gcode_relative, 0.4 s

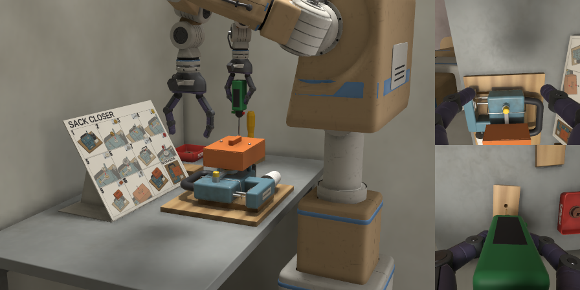R 487 -386 232, 2 0 -100, 100 -6 2, 34, tips 0 -25 145, 0 25 146. L 345 197 241, 0 0 -100, 100 6 0, 80, tips 0 49 146, 0 -48 146. Base. Camera -342 1331 512, 46 -86 -23, -88 -47 0

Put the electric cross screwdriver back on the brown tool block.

T1 G91 G1 X0.0 Y0.7 Z-9.8 A0.1 B-0.2 C-0.9 S19.3
T2 G91 G1 X0.0 Y0.3 Z0.0
